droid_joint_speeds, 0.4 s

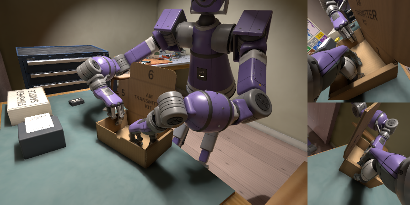R joints 69 40 -39 88 93 -80 -62, 500 -143 57, 0 12 -99, 0 99 12, 13, tips 15 31 124, 24 59 127, 6 59 126, -10 40 65. L joints 76 19 -46 74 78 -81 -53, 526 22 30, -8 -3 -100, -1 100 -3, 27, tips 15 -26 125, 24 -67 125, 6 -68 125, -10 -40 66. Torso joints 420. Base. Camera 917 334 419, -74 -53 -41, -60 80 5

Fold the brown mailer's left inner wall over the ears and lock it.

[-0.08, 0.00, 0.09, -0.07, 0.16, 0.02, -0.15, 1.00, 0.004, 0.028, -0.014, -0.004, -0.019, -0.009, -0.001, -0.021, -0.009, 0.000, 0.000, -0.009, 0.00, 0.00, 0.00, 0.00, 0.00, 0.00, 0.00, 0.75, 0.000, -0.003, 0.000, 0.000, 0.000, 0.000, 0.000, 0.000, 0.000, 0.000, 0.000, 0.000, 0.000, 0.000, 0.000, 0.000]
